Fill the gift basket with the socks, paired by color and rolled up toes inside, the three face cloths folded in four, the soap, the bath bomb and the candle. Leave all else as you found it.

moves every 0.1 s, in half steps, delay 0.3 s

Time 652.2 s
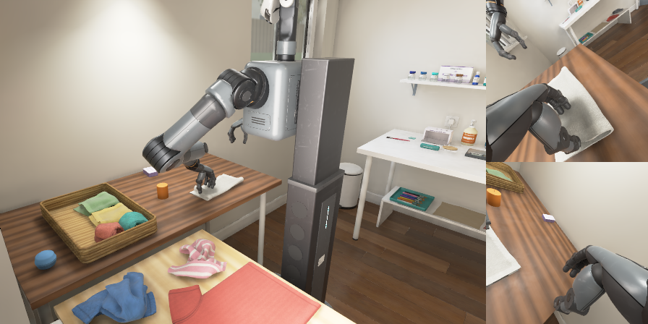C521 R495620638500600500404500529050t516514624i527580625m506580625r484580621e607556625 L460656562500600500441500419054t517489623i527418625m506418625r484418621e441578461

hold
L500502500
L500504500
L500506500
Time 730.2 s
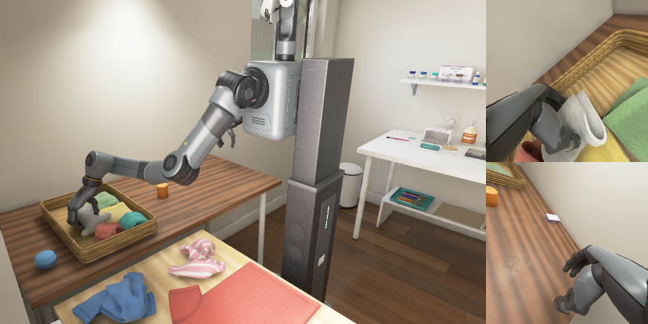C521 R479625634506600498404507528050t517514624i527580625m506580625r484580621e589565630 L360653490514598513568481571048t518487623i526422625m506422624r485423621e453590463

L499500497497500501500i500497500m500497500r500496500
L497500497t499505500i500496500m500496500r500496500
L497500497m500496500r500496500
L497500497499500502500t500504500i500496500m500496500r500496500
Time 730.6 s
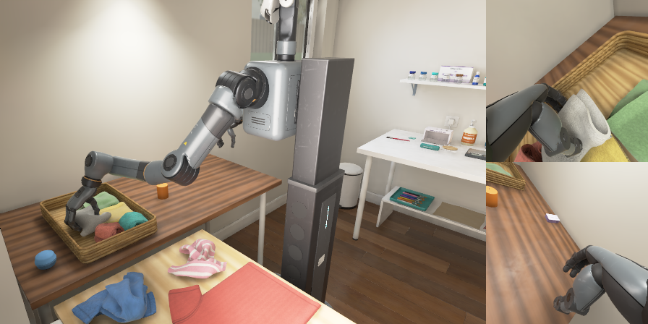C521 R479625634506600498404507528050t517514624i527580625m506580625r484580621e589565630 L359653489512598513569483571060t517494623i527417625m506417624r484418621e453590463

L497500497t500503500i500496500m500496500r500496500
L499500497497500501500t500503500i500496500m500496500r500496500
L499500497
L499500497r500499500
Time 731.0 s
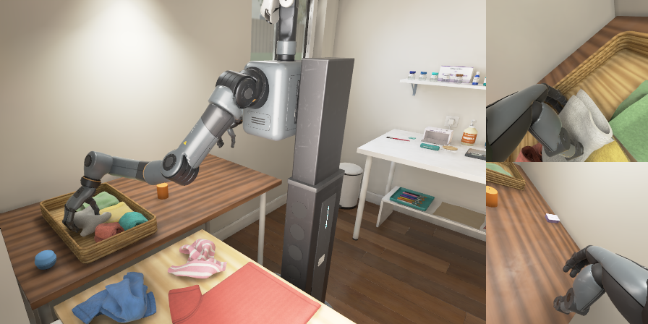C521 R479626634506600498404507528050t517514624i527580625m506580625r484580621e589565630 L358653488511599512569484571069t517498623i527413625m506413624r484412621e452590463

Lt500500501
Lt500499501
Lt500498501
L500498500499500502500t500499500r500502500
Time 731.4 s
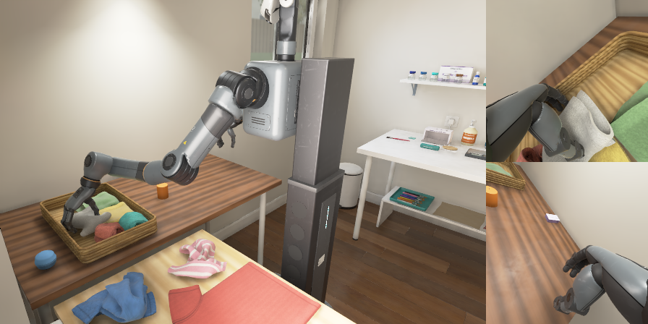C521 R479626634506600498404507528050t517514624i527580625m506580625r484580621e589565630 L358653487511599510569485571075t517501623i528410625m506409624r483409621e452590463

L499488502499500504500t500495500i500503500m500502500r501506500
L501478503497500503500t500501500i500501500m500501500r500499500
L502472501497500503500t500500499i500498500m500498500r500496500
L502470501498502506500t500501500m500498500
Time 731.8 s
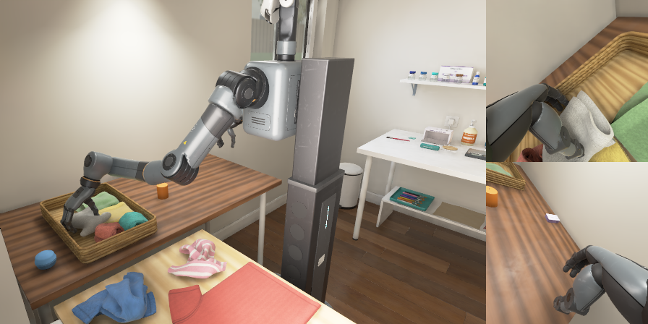C521 R479625634506600498404507528050t517514624i527580625m506580625r484580621e589565630 L358653487510599510569485571074t517500624i528410625m506409624r483409621e452590463

L503462503499506504500r500498500
L503452508497510501500i500499500m500499500r500499500
L503448508497512501500i500499500
L505448509499512502500t500501500
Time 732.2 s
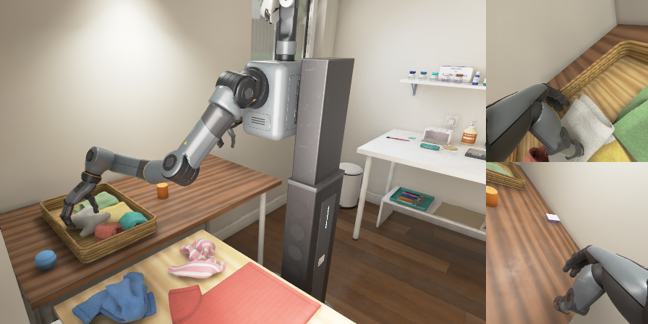C521 R479626634506600498404507528050t517514624i527580625m506580625r484580621e589565630 L358647488507599508570489571074t517499624i528409625m506408624r483408621e454589460

L505448509499512502500e497488480
L504452506497512501500
L503472503
L501490503
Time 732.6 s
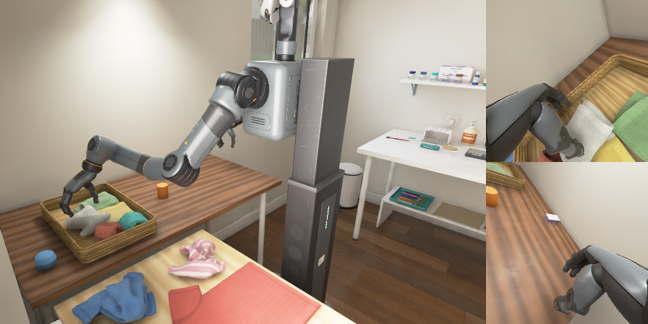C521 R479626634506600498404507528050t517514624i527580625m506580625r484580621e589565630 L359637489506600506575491565075t517499624i528408625m506407624r483407621e454588458

hold
hold
L496496499500514500500
L495490496499528502500
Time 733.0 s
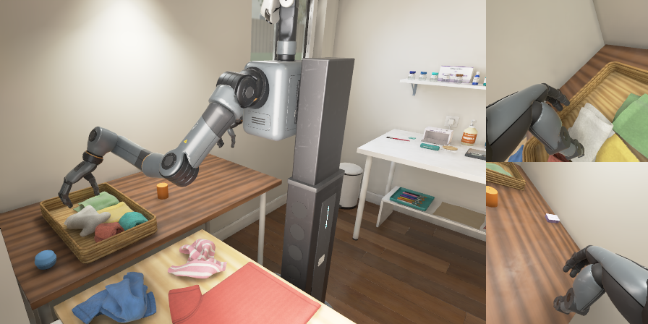C521 R479625634506600498404507528050t517514624i527580625m506580625r484580621e589565630 L359630490506600505579492561075t517500624i528408625m506407624r483407621e453587455

L493490495499532502500
L493492495501532503500
L493490495501532503500
L493490495499532502500
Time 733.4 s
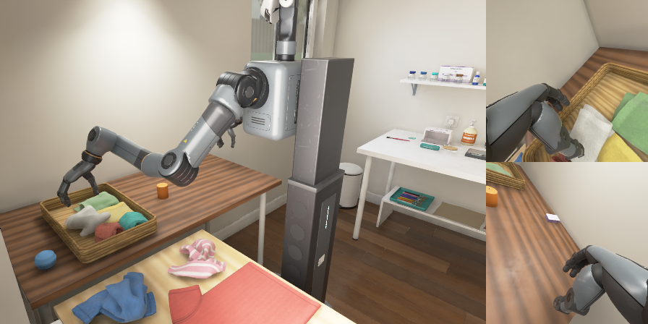C521 R479626634506600498404507528050t517514624i527580625m506580625r484580621e589565630 L359629490506600504586493550075t517500624i528408625m506407624r483407621e454585452

L493488495499532502500
L493490495499532502500
L493490495499532504500
L493490497501532503500e501478475
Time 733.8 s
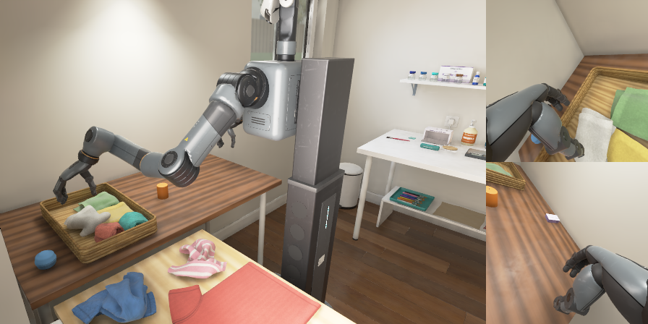C521 R479626634506600498404507528050t517514624i527580625m506580625r484580621e589565630 L357628489506600502595494531075t517500624i528408625m506407624r483407621e455583448

L493490497501532503500
L495490496499532502500
L494492498499532502500
L494494500501530503500
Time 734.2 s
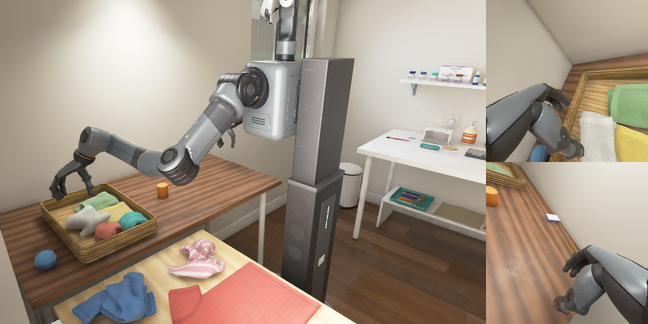C521 R479625634506600498404507528050t517514624i527580625m506580625r484580621e589565630 L356625488505600501600495507075t517500624i528408625m506407624r483407621e456579443

L493496502501530503500
L493496502501530503500
L494496500502530501500
L494496500500530500500
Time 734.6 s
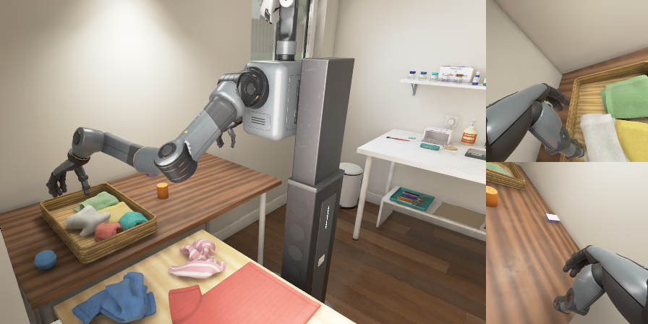C521 R479626634506600498404507528050t517514624i527580625m506580625r484580621e589565630 L354624488503600500598497480076t517500624i528408625m506407624r483407621e455574438

L495494502499530502500
L495494502501532503500
L493496502502530501500
L493496502501530503500
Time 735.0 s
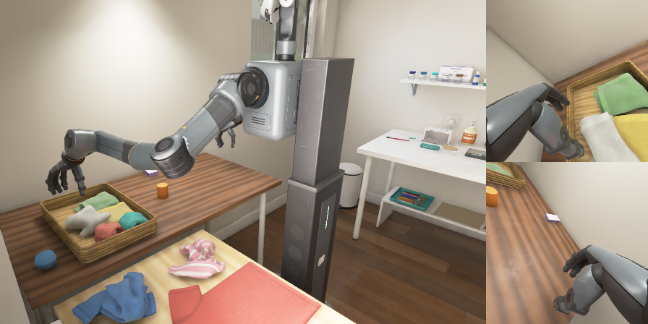C521 R479625634506600498404507528050t517514624i527580625m506580625r484580621e589565630 L353623488502600499591498458076t517500624i528408625m506407624r483407621e453570437

L493496502501530503500
L494496500502528501500
L496496500500518500500
L500498500
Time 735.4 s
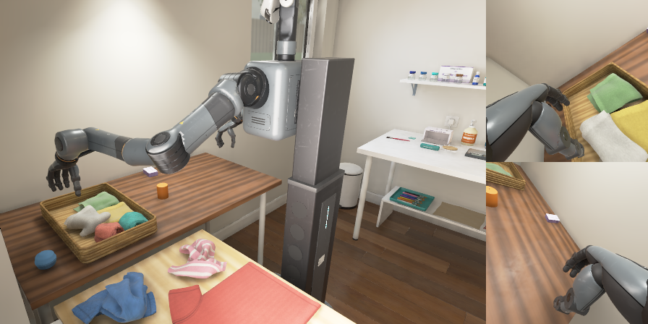C521 R479625634506600498404507528050t517514624i527580625m506580625r484580621e589565630 L351622488500600500579500438076t517500624i528408625m506407624r483407621e450567437

hold
L500500500500500500500
L500500500
hold
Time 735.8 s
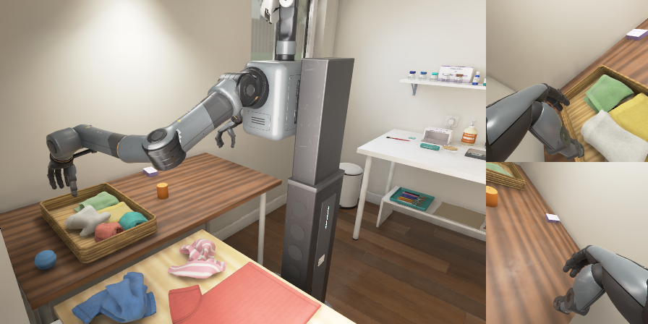C521 R479626634506600498404507528050t517514624i527580625m506580625r484580621e589565630 L350622489500600500572500430076t517500624i528408625m506407624r483407621e449566438

L502500501500498500500t500501500i500499500m500498500r500499500
L504502500500486500500
L509506499500472500500t500502500i500498500m500498500r500498500
L510506502500466500500
L510506502500464500500t500502500i500498500m500498500r500498500
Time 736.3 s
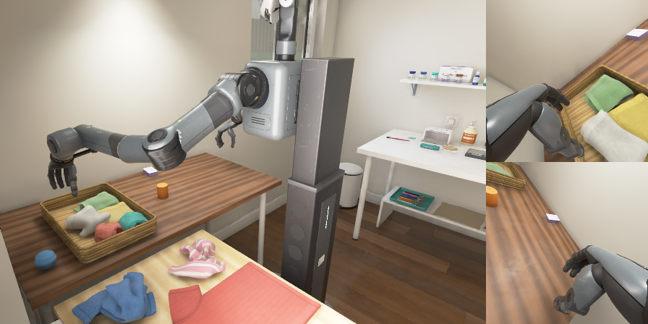C521 R479626634506600498404507528050t517514624i527580625m506580625r484580621e589565630 L351622489500600500573500431077t517500624i528407625m506406624r483407621e449566438

L510506502500466500500
L510506502500466500500t500502500i500498500m500498500r500498500
L510506502500464500500
L510506502500464500500i500498500m500498500r500498500
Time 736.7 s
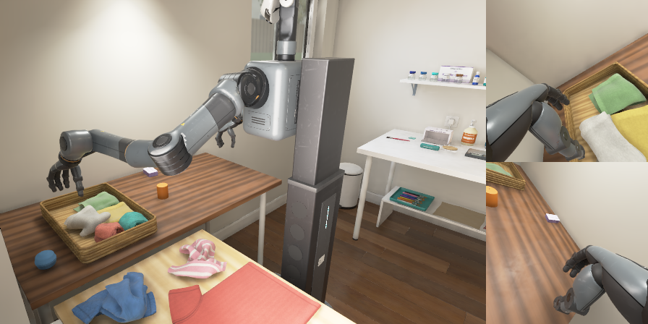C521 R479625634506600498404507528050t517514624i527580625m506580625r484580621e589565630 L353623489500600500588500452081t517502624i528405625m506405624r483405621e453569436

L510506502500466500500t500501500
L510506502500466500500t500502500i500498500m500498500r500498500
L510506502498466499500e506518513
L510506502498466499500i500498500m500498500r500498500e503516514
